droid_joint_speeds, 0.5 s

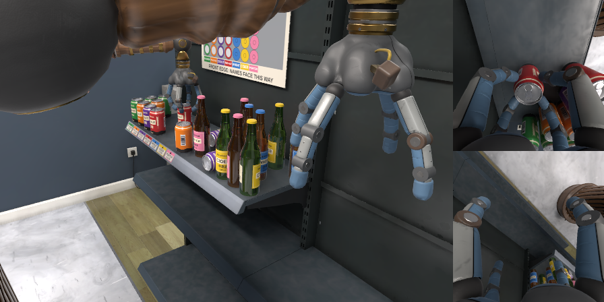R joints 93 91 -78 105 94 -101 -78, 503 -646 299, 0 0 -100, 0 100 0, 195, tips 0 -110 179, 109 0 179, 0 109 179, -109 0 179. L joints 51 74 -83 78 73 -93 69, 779 412 101, 0 0 -100, -72 -69 0, 64, tips 0 42 177, 42 0 178, 0 -41 178, -42 0 178. Torso joints 512. Base. Camera 81 -921 502, 53 76 -38, 82 -57 1

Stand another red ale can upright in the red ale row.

[0.00, 0.00, 0.00, 0.00, 0.00, 0.00, 0.00, 0.00, 0.000, 0.000, 0.000, 0.000, 0.000, 0.000, 0.000, 0.000, 0.000, 0.000, 0.000, 0.000, -0.03, 0.10, 0.15, 0.08, 0.11, -0.15, 0.09, 0.46, 0.000, 0.045, 0.003, 0.046, 0.000, 0.003, 0.000, -0.046, 0.003, -0.045, 0.000, 0.003, 0.000, 0.000, 0.000, 0.000]
